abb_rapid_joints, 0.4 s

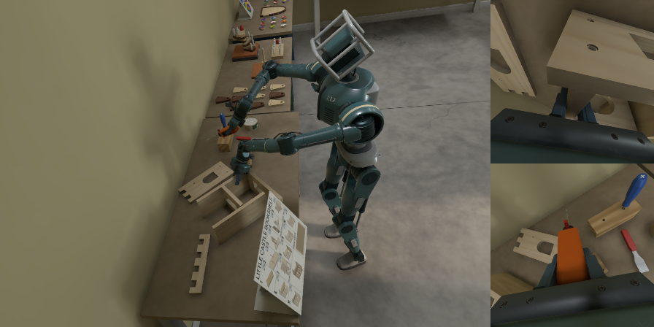R joints 87 43 -94 97 51 -79 -86, 589 -247 249, 52 -25 -81, -53 -84 -8, 42. L joints 82 -8 -120 46 70 -63 -84, 621 9 106, 45 23 -86, -45 89 0, 18. Torso joints 494. Base. Camera 547 1269 1386, 0 -73 -68, -97 16 -17
T_ROB_R: MoveAbsJ [86.7,42.8,-94.4,97.0,51.1,-79.0,-86.3], vmax, fine, tool0;
T_ROB_R: g_MoveTo 41.9;
T_ROB_L: MoveAbsJ [81.5,-8.2,-119.8,46.2,70.4,-62.7,-84.3], vmax, fine, tool0;
T_ROB_L: g_MoveTo 17.9;
Set_torso [493.7];
Set_base [0.0,0.0,0.0];

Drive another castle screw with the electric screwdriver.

T_ROB_R: MoveAbsJ [83.0,53.4,-99.0,112.3,36.0,-69.5,-88.5], vmax, fine, tool0;
T_ROB_R: g_MoveTo 32.2;
T_ROB_L: MoveAbsJ [81.7,-7.9,-119.6,46.7,70.5,-62.6,-84.4], vmax, fine, tool0;
T_ROB_L: g_MoveTo 0.0;
Set_base [-0.1,0.2,0.0];
